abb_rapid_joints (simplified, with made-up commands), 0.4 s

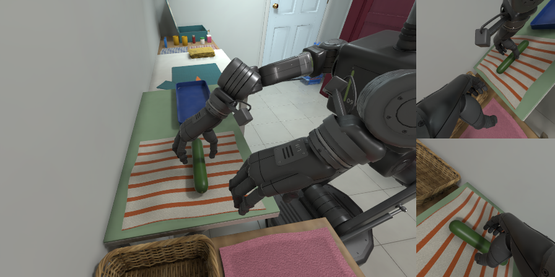R joints 89 6 -60 76 36 -98 60, 638 1 909, 0 0 -100, 99 -13 0, 58, tips 15 10 125, 21 84 126, 4 83 125, -13 84 122, -27 85 109. L joints 107 52 -75 104 81 -76 30, 556 192 968, 0 -1 -100, -92 40 0, 62, tips 15 -8 125, 21 -85 125, 4 -86 125, -12 -86 122, -28 -88 109. Torso joints 169. Base. Camera 695 354 1264, -19 -75 -64, -96 28 -5
T_ROB_R: MoveAbsJ [89.4,6.2,-59.8,76.3,35.8,-98.3,59.8], v10, fine, tool0;
T_ROB_R: g_MoveTo 58.1;
T_ROB_R: Set_thumb [14.5,10.4,124.5];
T_ROB_R: Set_index [20.6,83.6,125.7];
T_ROB_R: Set_middle [3.7,83.3,125.0];
T_ROB_R: Set_ring [-12.9,83.9,121.7];
T_ROB_R: Set_little [-27.2,85.0,109.2];
T_ROB_L: MoveAbsJ [106.7,51.6,-75.0,103.7,80.5,-75.6,29.7], v10, fine, tool0;
T_ROB_L: g_MoveTo 62.1;
T_ROB_L: Set_thumb [14.9,-8.2,124.6];
T_ROB_L: Set_index [21.0,-85.1,125.3];
T_ROB_L: Set_middle [4.1,-85.5,125.3];
T_ROB_L: Set_ring [-12.4,-86.1,121.6];
T_ROB_L: Set_little [-27.8,-87.9,108.9];
Set_torso [169.4];
Set_base [0.0,0.0,0.0];

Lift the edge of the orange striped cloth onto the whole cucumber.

T_ROB_R: MoveAbsJ [92.8,19.7,-62.9,97.7,48.9,-101.3,62.9], v300, fine, tool0;
T_ROB_R: g_MoveTo 62.0;
T_ROB_R: Set_thumb [14.6,8.0,124.5];
T_ROB_R: Set_index [20.5,85.6,125.6];
T_ROB_R: Set_middle [3.7,85.4,125.0];
T_ROB_R: Set_ring [-12.8,85.9,121.6];
T_ROB_R: Set_little [-27.1,87.8,109.2];
T_ROB_L: MoveAbsJ [105.4,44.9,-77.3,106.5,74.8,-75.0,39.4], v200, fine, tool0;
T_ROB_L: g_MoveTo 62.7;
T_ROB_L: Set_thumb [15.3,-7.6,124.6];
T_ROB_L: Set_index [20.9,-85.7,125.2];
T_ROB_L: Set_middle [4.1,-85.7,125.3];
T_ROB_L: Set_ring [-12.4,-85.9,121.6];
T_ROB_L: Set_little [-27.5,-88.5,109.2];
